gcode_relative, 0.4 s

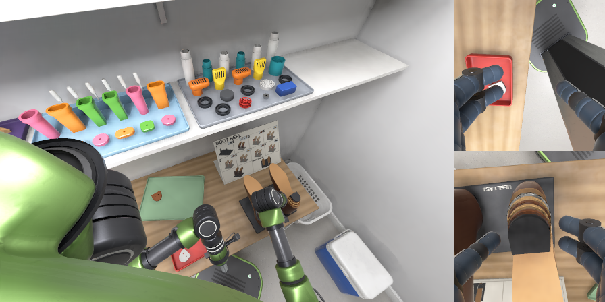R 391 -65 1034, 0 0 -100, -74 67 0, 59, tips 0 -39 146, 12 38 146, -12 38 146. L 146 80 1072, 0 0 -100, -68 -73 0, 53, tips 0 36 145, 12 -34 147, -12 -34 147. Base. Head 22 54. Camera 99 28 1828, 54 22 -81, 37 -93 0

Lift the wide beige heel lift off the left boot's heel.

T1 G91 G1 X-0.1 Y0.0 Z-16.8 A0.0 B0.0 C0.0 S44.6
T1 M100 (thumb) 0.0 5.7 0.0
T1 M100 (index) 0.0 -5.5 0.0
T1 M100 (middle) 0.0 -5.5 0.0
T2 G91 G1 X0.0 Y0.0 Z0.0 A0.0 B0.0 C0.0 S53.9
